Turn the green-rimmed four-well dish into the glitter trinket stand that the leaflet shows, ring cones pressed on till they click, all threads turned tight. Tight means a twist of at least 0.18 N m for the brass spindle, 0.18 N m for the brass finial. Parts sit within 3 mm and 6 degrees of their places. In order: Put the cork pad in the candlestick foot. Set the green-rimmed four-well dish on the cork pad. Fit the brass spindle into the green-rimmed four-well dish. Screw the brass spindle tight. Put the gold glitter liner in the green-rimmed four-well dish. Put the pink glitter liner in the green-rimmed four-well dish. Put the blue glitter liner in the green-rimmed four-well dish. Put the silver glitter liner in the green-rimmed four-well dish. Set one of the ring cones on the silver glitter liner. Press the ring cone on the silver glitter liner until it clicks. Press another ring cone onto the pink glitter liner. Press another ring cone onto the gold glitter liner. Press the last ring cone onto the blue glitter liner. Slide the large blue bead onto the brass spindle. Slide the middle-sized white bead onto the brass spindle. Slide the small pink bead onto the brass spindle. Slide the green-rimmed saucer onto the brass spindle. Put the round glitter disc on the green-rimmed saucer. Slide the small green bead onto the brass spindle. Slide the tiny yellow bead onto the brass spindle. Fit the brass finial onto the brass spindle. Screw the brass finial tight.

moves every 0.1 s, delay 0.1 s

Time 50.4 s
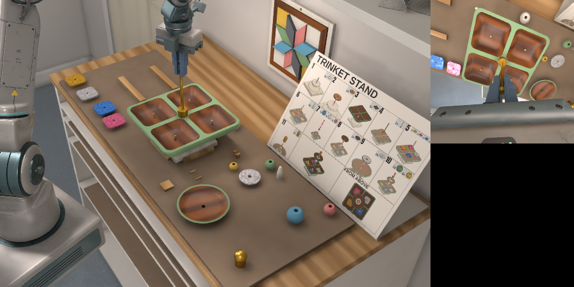C540 R480686539500600500581500441007e408602496

hold
hold
R500501500500500500514
hold
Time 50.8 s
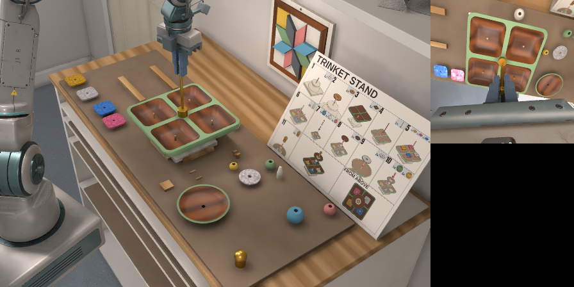C540 R480686539500600499576500435010e407602497

hold
hold
R500500500499498500524
R500500499496494503500
R500502499492487506500
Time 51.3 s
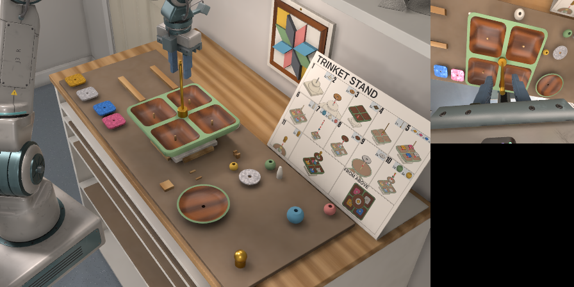C540 R480686539500600499577500436046e407603497

R501505499486478508500
R500508500481470509500
R499512500479464508500
R499516499478460505500
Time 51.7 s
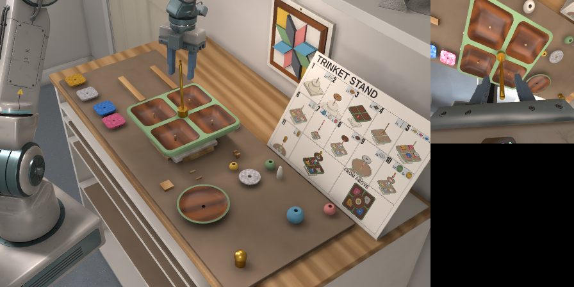C540 R480688538493598481591499459045e412608505

R500519498480458502500
R500521499483456499500
R501524500486455497500
R500526500489454496500
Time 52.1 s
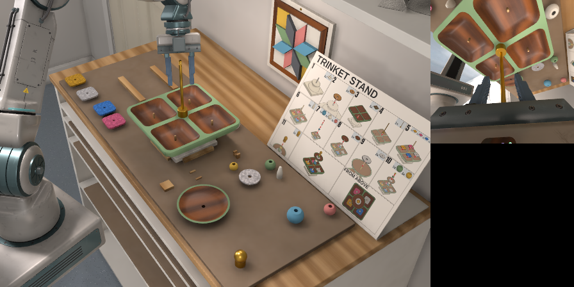C540 R480695538507589454599500515045e411615513

R500529501493454496500
R500531501496454496500
R500530501498457497500
R500528501500461499500
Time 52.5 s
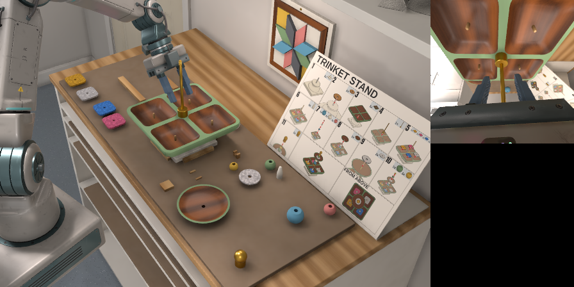C540 R481706538541582459570500571045e401612512

R500522501501471500500
R500515500501480500500
R499507501500490500500
hold
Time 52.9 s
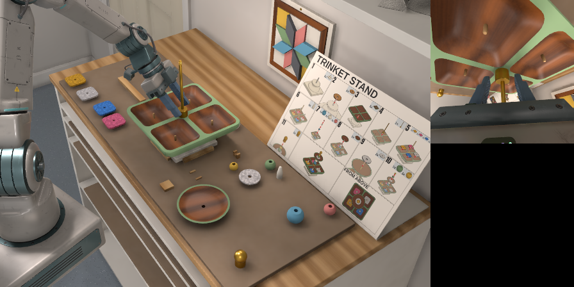C540 R480716538555581480534500594045e398609508

hold
R501500500
hold
hold
R500500500500500500474
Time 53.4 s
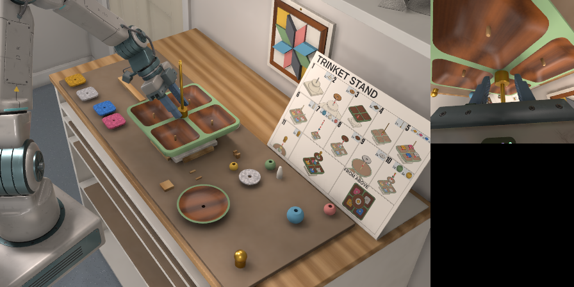C540 R480716539555581482531500595045e398609508

hold
hold
hold
R500500500500501500500
R500500500500508500500
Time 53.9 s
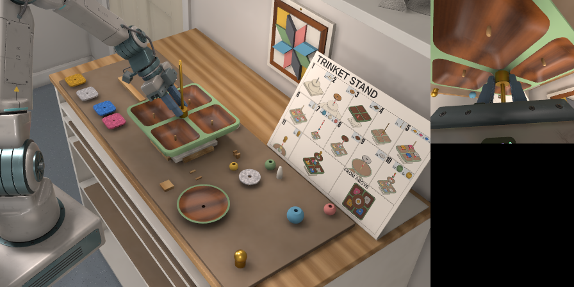C540 R480716539555581481531501595027e398609508

R500500500500516500490
R500500499500521499500
R500500499500522499500
R500500499500521500500
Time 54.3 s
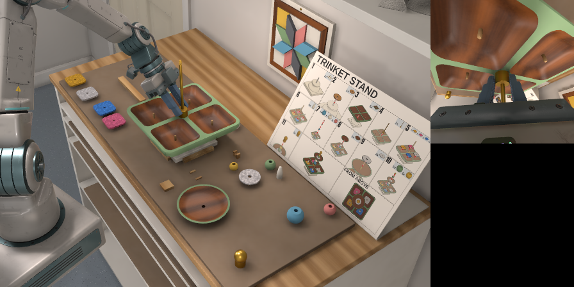C540 R480716539551581472547501588027e399612512

R500500500501521500500
R500500500501521500500
R501500500500522499500
R501500499500522499500
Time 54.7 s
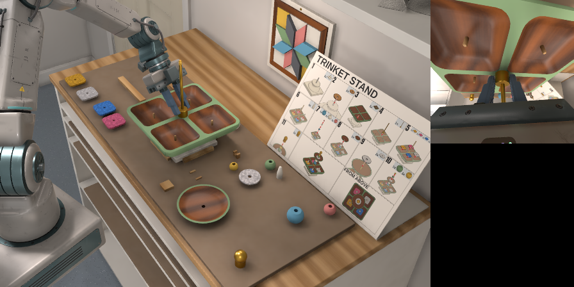C540 R480716539541581458571500570027e402617517

R501500499500521500500
R501500499501521500500
R501500499500521500500
R501500499500514499500
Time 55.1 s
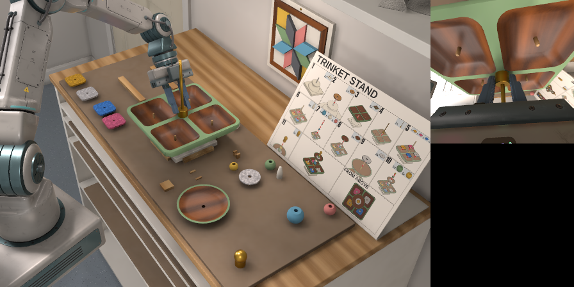C540 R480716539527581449588500547027e406622522

R501500500500507499500
hold
hold
R501500500500501500515
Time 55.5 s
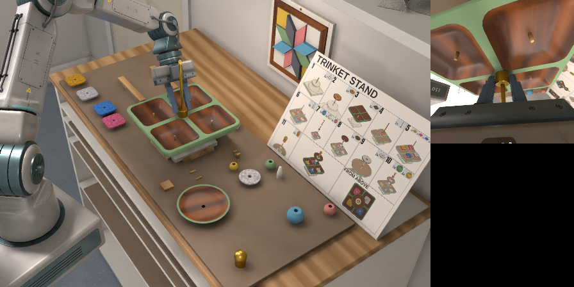C540 R480716539521581445593500536027e408625524

hold
hold
hold
R499499500
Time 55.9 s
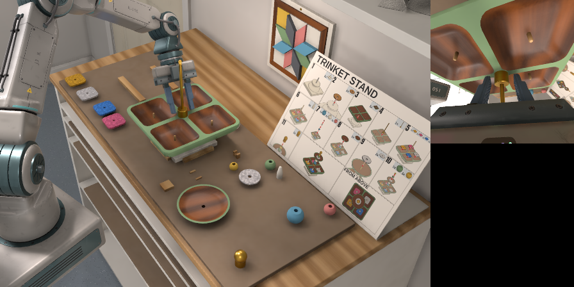C540 R480716539521581445593500536042e408625524

R498493504
R496485509501499500500
R494482513501497500500
R491483515502494500500
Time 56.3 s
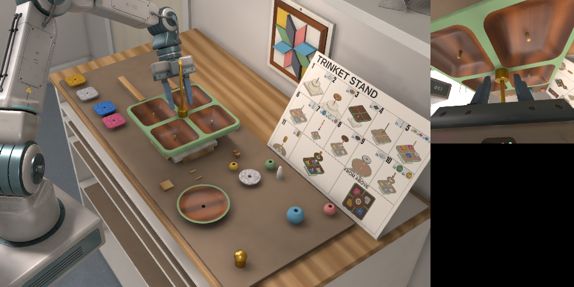C540 R479713541521581446593500536042e407624523

R485487520503489502500
R477490525505485503500
R471496528505482503500
R468501530506481503500
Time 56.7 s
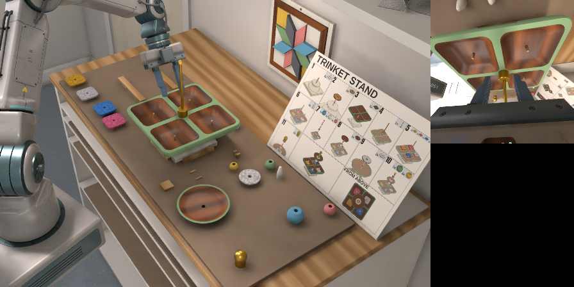C540 R473708550527585454586500551042e403620520

R467505529505481504500
R466507528505481505500
R466508528505481505500
R465509528505481505500
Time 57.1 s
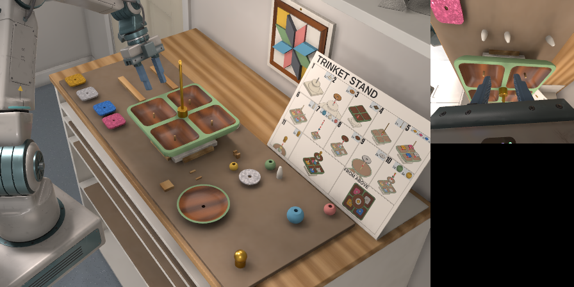C540 R460710561533589468570500572042e397616517

R465511527504481506500
R465511527504481506535
R465512526503481506500
R465512526503481506500
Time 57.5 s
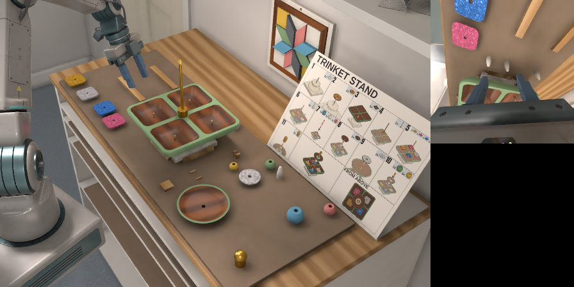C540 R446714573533593482549500587068e393615515

R465512526503481506500
R465512526503481507500
R464512526502481507500
R465512526501481507500
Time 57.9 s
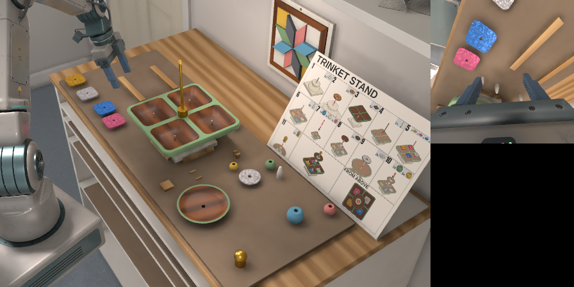C540 R432719583528596493524500597077e392616516

R465512526501481507500
R464511525501481507500
R464510524500481507500
R463510525499481507500
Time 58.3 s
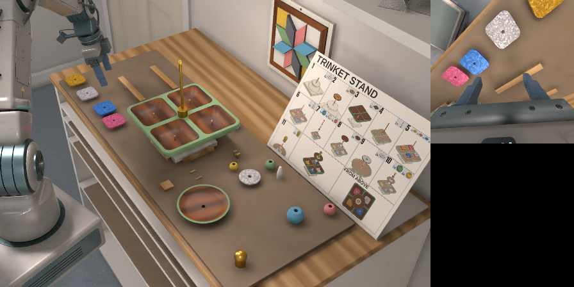C540 R418724594519598501498500600077e392619520

R464509525499481507500
R464509525499481507500
R464507524499481506500
R463507524498481506500
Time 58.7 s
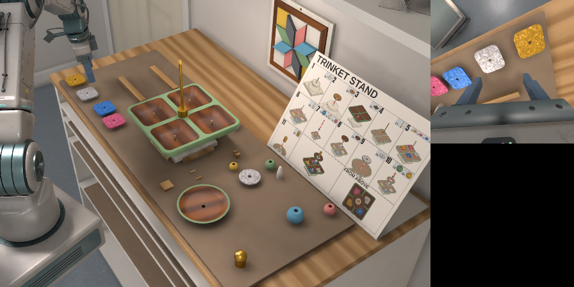C540 R404727604510600503472500596077e393625525

R465505523498482506500
R470505521498485505500
R478504515498489504500
R485505509499492503500
